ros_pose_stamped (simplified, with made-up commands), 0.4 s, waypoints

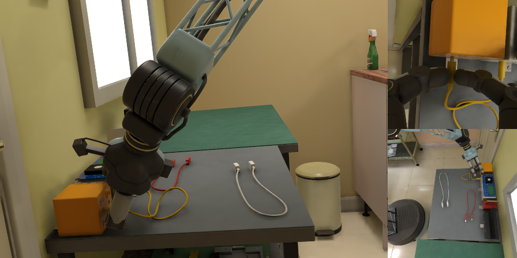R 998 29 842, 30 -54 -79, -28 -84 47, 4, tips 0 -16 158, 30 94 176, 0 12 160, -30 95 177. Camera 1006 782 1126, -22 -96 -20, -97 24 -10
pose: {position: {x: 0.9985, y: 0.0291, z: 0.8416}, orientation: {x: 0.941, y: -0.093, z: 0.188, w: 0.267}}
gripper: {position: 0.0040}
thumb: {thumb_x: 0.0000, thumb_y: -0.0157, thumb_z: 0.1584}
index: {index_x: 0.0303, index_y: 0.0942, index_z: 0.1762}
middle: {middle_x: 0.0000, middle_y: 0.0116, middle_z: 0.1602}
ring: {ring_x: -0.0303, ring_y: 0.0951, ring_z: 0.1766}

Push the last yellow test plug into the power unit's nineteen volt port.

pose: {position: {x: 0.9949, y: 0.0301, z: 0.8414}, orientation: {x: 0.941, y: -0.093, z: 0.188, w: 0.267}}
gripper: {position: 0.0000}
thumb: {thumb_x: 0.0000, thumb_y: -0.0087, thumb_z: 0.1535}
index: {index_x: 0.0303, index_y: 0.0922, index_z: 0.1772}
middle: {middle_x: 0.0000, middle_y: 0.0016, middle_z: 0.1542}
ring: {ring_x: -0.0303, ring_y: 0.0931, ring_z: 0.1766}
